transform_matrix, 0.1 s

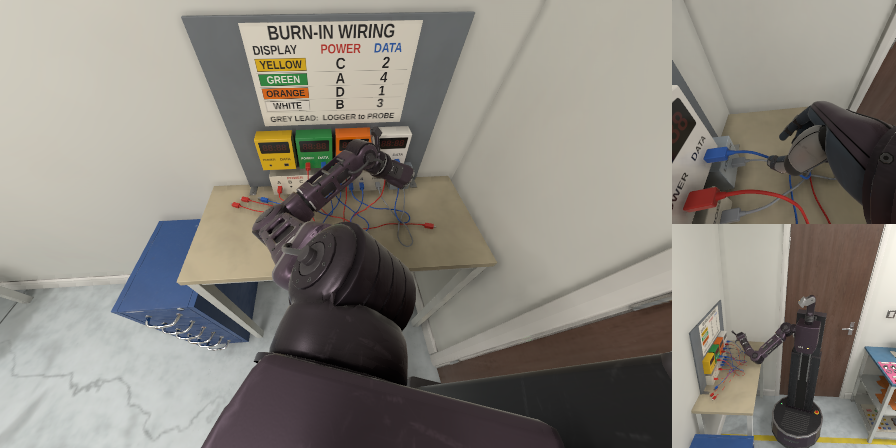R -17 -642 157, -13 -63 -77, -98 21 0, 15, tips 13 20 105, 13 59 106, 5 37 63, -8 34 56, -18 33 50. Base. Head -78 52. Camera 65 -77 608, 13 -60 -79, -98 -21 0
matrix: -0.164 -0.977 -0.134 -0.017 -0.750 0.211 -0.627 -0.642 0.641 -0.002 -0.767 0.157; gripper: 0.015; thumb: 0.013 0.020 0.105; index: 0.013 0.059 0.106; middle: 0.005 0.037 0.063; ring: -0.008 0.034 0.056; little: -0.018 0.033 0.050
base: 0.000 0.000 0.000
head: -1.360 0.909

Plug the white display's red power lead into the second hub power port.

matrix: -0.291 -0.926 -0.241 -0.035 -0.711 0.378 -0.593 -0.630 0.640 -0.002 -0.768 0.148; ring: -0.008 0.034 0.055
